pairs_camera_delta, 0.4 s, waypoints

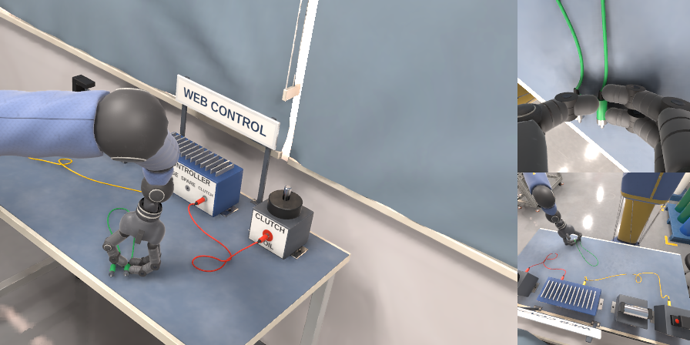R -333 241 1612, -36 79 50, 93 33 15, 5, tips 0 -17 159, 15 7 161, -15 13 160. Camera 1925, 13 -84 -52

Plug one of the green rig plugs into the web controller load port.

position x=+1 y=-35 z=-5 rotation rx=-4.7 ry=+14.4 rz=+6.4 grip=-5 thumb thumb_x=+0 thumb_y=+10 thumb_z=-6 index index_x=+0 index_y=-9 index_z=-5 middle middle_x=+0 middle_y=-8 middle_z=-4
